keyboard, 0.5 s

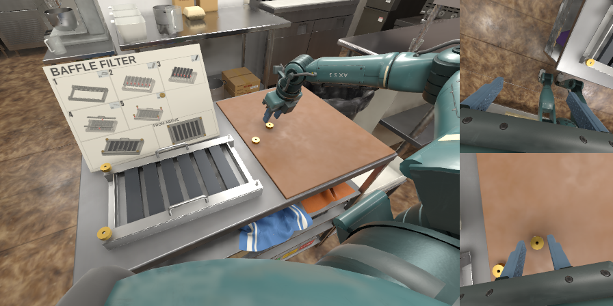R 146 430 591, -17 94 30, 87 0 50, 38. L -394 251 47, -1 100 0, 87 1 50, 110. Base. Head -30 46. Camera 490, 0 72 69, 100 0 0

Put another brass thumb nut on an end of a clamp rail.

R> f34 s1
